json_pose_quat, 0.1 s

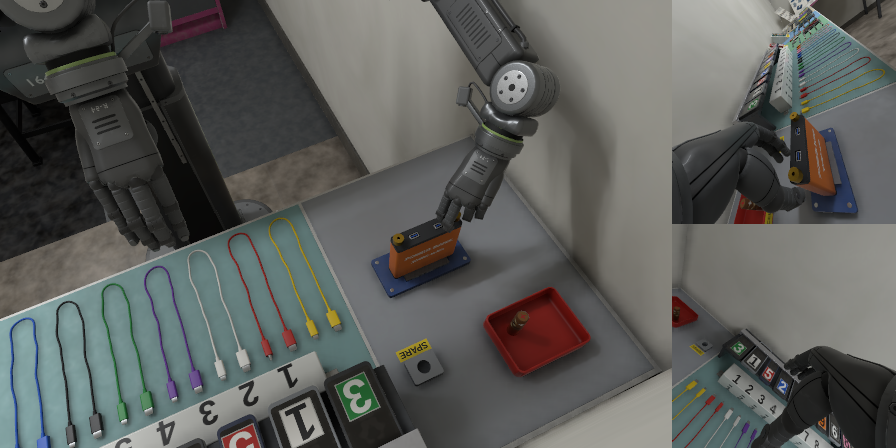R 469 75 379, 0 0 -100, 100 0 0, 81, tips 13 -10 103, 18 89 104, 3 90 105, -11 90 102, -24 88 86. L 492 442 141, 0 0 -100, -47 88 0, 40, tips 13 -13 104, 20 -66 106, 5 -66 105, -8 -34 53, -18 -33 48. Base. Camera 805 147 774, -50 16 -85, 39 92 -6
{"right": {"position": [0.469, 0.075, 0.379], "rotation": [0.001, -0.707, -0.707, 0.002], "gripper": 0.081, "thumb": [0.013, -0.010, 0.103], "index": [0.018, 0.089, 0.104], "middle": [0.003, 0.090, 0.105], "ring": [-0.011, 0.090, 0.102], "little": [-0.024, 0.088, 0.086]}, "left": {"position": [0.492, 0.442, 0.141], "rotation": [0.001, -0.244, 0.970, 0.002], "gripper": 0.040, "thumb": [0.013, -0.013, 0.104], "index": [0.020, -0.066, 0.106], "middle": [0.005, -0.066, 0.105], "ring": [-0.008, -0.034, 0.053], "little": [-0.018, -0.033, 0.048]}, "base": [0.000, 0.000, 0.000]}

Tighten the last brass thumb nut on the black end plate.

{"right": {"position": [0.468, 0.074, 0.379], "rotation": [0.001, -0.707, -0.707, 0.001]}, "left": {"position": [0.486, 0.439, 0.170], "rotation": [0.000, -0.261, 0.965, 0.001], "gripper": 0.071, "thumb": [0.013, 0.005, 0.104], "index": [0.020, -0.084, 0.106], "middle": [0.005, -0.084, 0.105], "ring": [-0.008, -0.034, 0.055], "little": [-0.018, -0.033, 0.049]}}
